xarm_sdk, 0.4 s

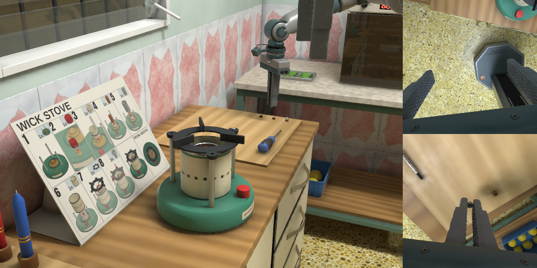R 399 -592 934, 0 0 -100, 42 -91 0, 10. L 435 271 1319, 0 0 -100, 0 -100 0, 128. Base. Camera 563 993 1455, 5 -92 -38, -100 -6 0
right.set_servo_cartesian([399.4, -592.2, 933.6, -179.8, -0.2, 25.0])
right.set_gripper_position(64)
left.set_servo_cartesian([434.7, 271.4, 1319.2, -179.9, 0.1, 0.0])
left.set_gripper_position(850)
base.move(0.0, 0.0, 0.0)

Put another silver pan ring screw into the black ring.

right.set_servo_cartesian([455.9, -483.1, 977.9, -179.9, -0.1, 62.3])
right.set_gripper_position(44)
left.set_servo_cartesian([435.7, 272.0, 1318.8, -180.0, 0.1, 0.0])
base.move(-0.1, 0.0, 0.0)
